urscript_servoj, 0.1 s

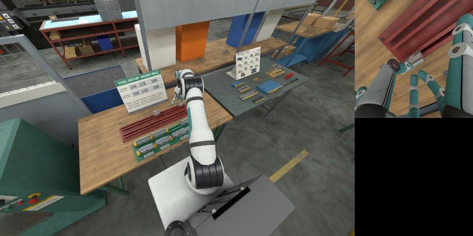R joints 23 63 56 0 61 -22, 711 -273 111, -1 0 -100, 100 -1 -1, 17, tips 0 -17 146, 110 -36 132, 9 13 146, -10 14 147, -113 -37 129. Torso joints 806. Camera 10 148 877, 54 -30 -79, -49 -87 0
servoj([0.3965, 1.1066, 0.9738, -0.0047, 1.0642, -0.3816])
rq_move(227)
set_thumb([0.000, -0.017, 0.146])
set_index([0.110, -0.036, 0.132])
set_middle([0.009, 0.013, 0.146])
set_ring([-0.010, 0.014, 0.147])
set_little([-0.113, -0.037, 0.129])
set_torso([0.806])

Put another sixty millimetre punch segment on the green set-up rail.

servoj([0.3966, 1.1186, 0.9540, -0.0055, 1.0653, -0.3812])
rq_move(228)
set_index([0.114, -0.037, 0.128])
set_middle([0.010, 0.013, 0.146])
set_ring([-0.009, 0.014, 0.146])
set_little([-0.112, -0.037, 0.129])
